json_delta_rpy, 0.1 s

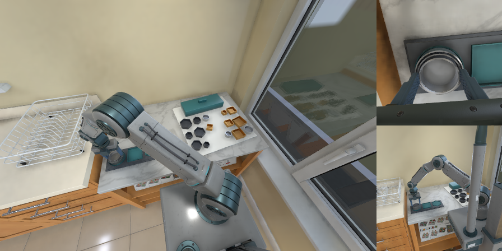R 433 460 62, 0 1 -100, 0 -100 -1, 67. Base. Head -15 51. Camera -3 130 735, 61 -17 -77, -26 -96 0

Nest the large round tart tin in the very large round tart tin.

{"arm": {"position": {"x": 0.0, "y": 0.2, "z": -0.5}, "grip": 0.70}}
